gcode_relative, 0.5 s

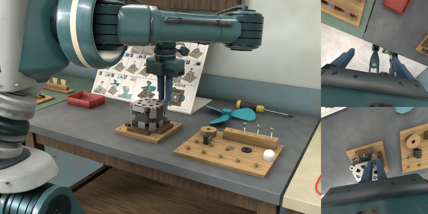R 407 -230 107, 0 -1 -100, -22 -98 1, 13. L 320 200 245, 0 0 -100, 0 -100 0, 110. Base. Camera -601 -594 435, 89 33 -32, 35 -93 1

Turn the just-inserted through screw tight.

T1 G91 G1 X0.0 Y0.0 Z0.0 A-0.1 B0.3 C24.8 S0.3
